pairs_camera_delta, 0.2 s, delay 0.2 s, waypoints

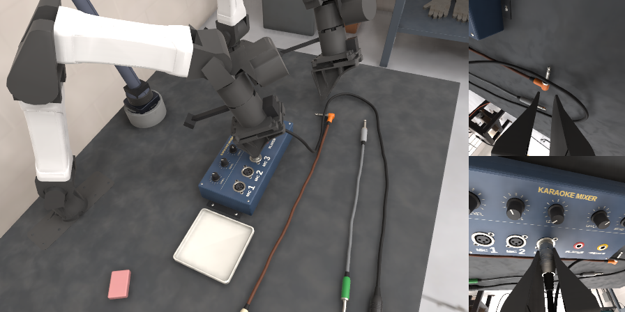R 40 -12 735, 48 58 66, 8 -78 62, 18. L 212 -148 843, 28 90 35, 47 -44 77, 20. Camera 1439, -11 -62 -78

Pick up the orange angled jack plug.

R: position x=+0 y=+3 z=+3 rotation rx=-0.4 ry=-0.4 rz=+0.4 grip=-5 | L: position x=+0 y=+0 z=+0
